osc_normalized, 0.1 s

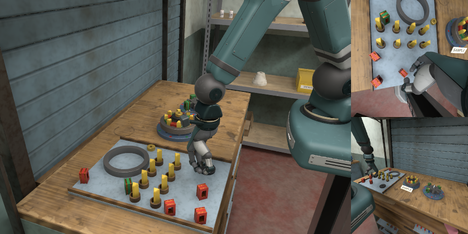R 362 245 89, -41 44 -80, 55 -58 -60, 9, tips 18 32 111, 17 69 108, 6 43 75. Base. Camera 270 846 571, 25 -85 -46, -95 -30 3

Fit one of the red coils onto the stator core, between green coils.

[0.000, 0.000, 0.000, 0.000, 0.000, 0.000, 0.76, -0.002, -0.027, 0.041, 0.000, 0.000, 0.000, 0.000, 0.000, 0.000, 0.000, 0.000, 0.000]
